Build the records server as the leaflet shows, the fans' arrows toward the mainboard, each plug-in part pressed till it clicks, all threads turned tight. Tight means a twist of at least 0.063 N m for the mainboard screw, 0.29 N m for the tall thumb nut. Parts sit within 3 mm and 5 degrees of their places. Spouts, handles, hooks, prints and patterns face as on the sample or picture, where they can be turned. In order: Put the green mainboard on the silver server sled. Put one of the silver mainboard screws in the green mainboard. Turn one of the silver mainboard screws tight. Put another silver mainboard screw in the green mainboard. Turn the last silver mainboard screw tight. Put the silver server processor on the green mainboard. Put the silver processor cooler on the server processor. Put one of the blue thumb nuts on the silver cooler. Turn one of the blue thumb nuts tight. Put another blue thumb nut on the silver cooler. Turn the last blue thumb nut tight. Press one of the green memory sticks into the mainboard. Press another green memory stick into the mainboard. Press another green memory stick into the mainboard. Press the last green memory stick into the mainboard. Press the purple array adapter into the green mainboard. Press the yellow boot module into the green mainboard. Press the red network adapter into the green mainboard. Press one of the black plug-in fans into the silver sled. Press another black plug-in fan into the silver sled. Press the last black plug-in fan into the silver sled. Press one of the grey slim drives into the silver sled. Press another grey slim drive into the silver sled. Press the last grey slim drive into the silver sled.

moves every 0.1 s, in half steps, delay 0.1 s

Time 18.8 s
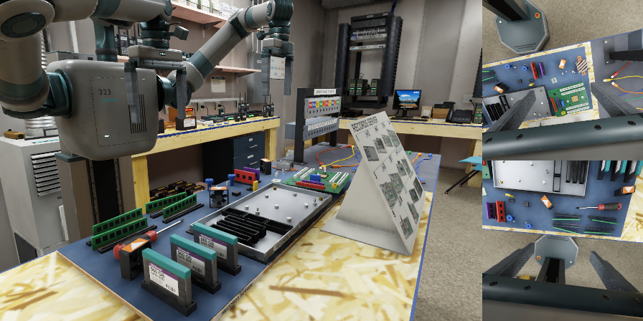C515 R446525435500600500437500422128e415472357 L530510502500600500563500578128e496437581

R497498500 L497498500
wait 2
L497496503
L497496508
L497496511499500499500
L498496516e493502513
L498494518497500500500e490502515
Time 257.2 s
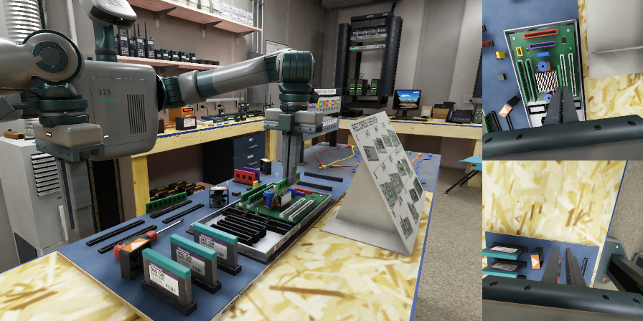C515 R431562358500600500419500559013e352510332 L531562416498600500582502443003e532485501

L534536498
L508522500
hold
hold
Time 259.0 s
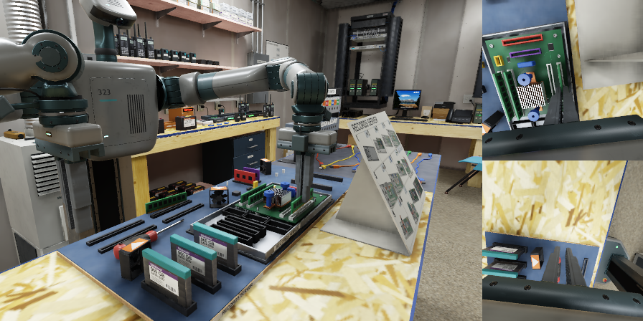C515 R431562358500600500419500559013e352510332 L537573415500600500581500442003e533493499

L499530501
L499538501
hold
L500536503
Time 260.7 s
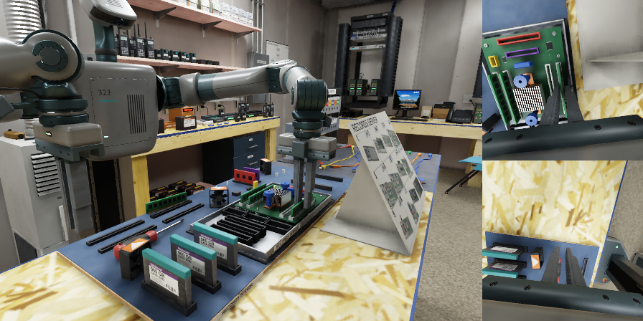C515 R431562358500600500419500559013e352510332 L537576415500600500581500441013e533494499

L500482503
L497460503
L486426506
L467402510500502500500e493448507
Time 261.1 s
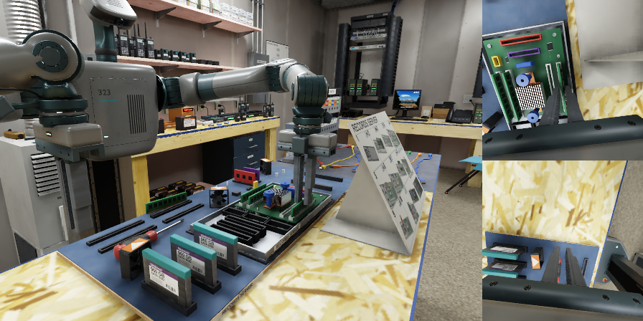C515 R431562358500600500419500559013e352510332 L537572415500600500581500441013e533493499

L429408513500504500500e491442508
L392434519500506500500e491450508
L364466521500506500500e492466500
L353486524500506500500e490474493
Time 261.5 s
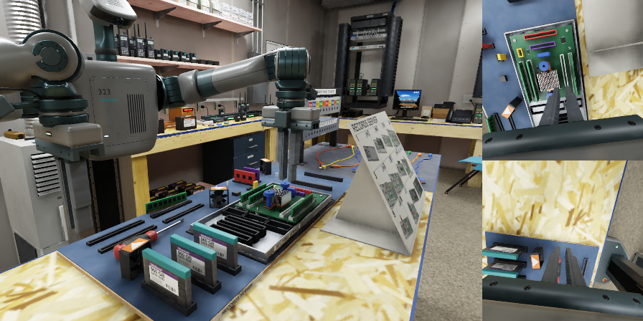C515 R431562358500600500419500559013e352510332 L524558417500600500580500439013e532484501

L348494525501506501500e487478481
L346498525501508501500e485480473
L346500525500508503500e481480463
L346500525500508503500
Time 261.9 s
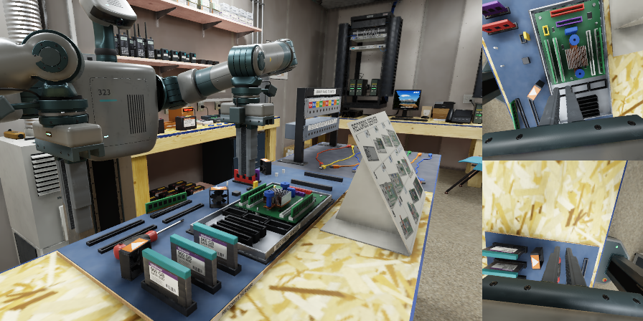C515 R431562358500600500419500559013e352510332 L499557420501600500577499436013e530479500

L346500525500506503500
L346500525501506501500
L346500525501506501500e457476427
L348506525501508501500
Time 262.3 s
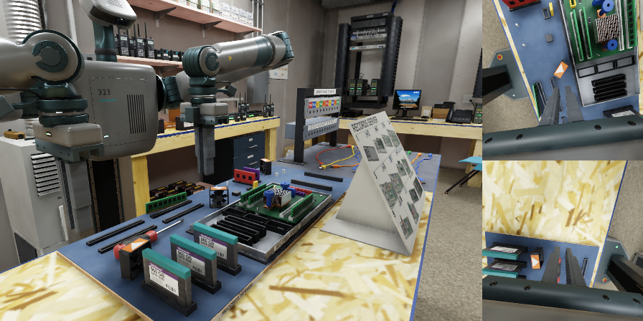C515 R431562358500600500419500559013e352510332 L473557424501600500575499433013e525475491

L364528524500508503500
L385552520
L425562515500506503500
L460554508
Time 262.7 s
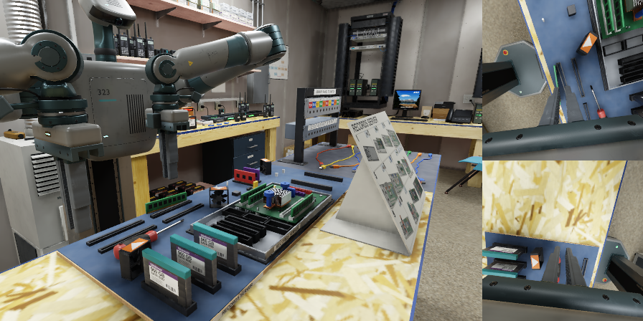C515 R431562358500600500419500559013e352510332 L450563427501600500572499431013e517473477

L484534504
hold
hold
hold
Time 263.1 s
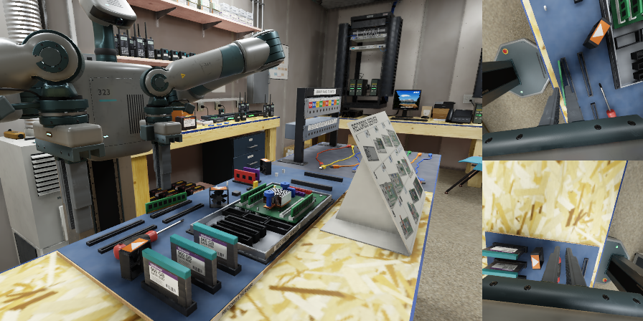C515 R431562358500600500419500559013e352510332 L447569427500600500571500429013e515477472

hold
L503512506
L506528509
L507542510
L506546509
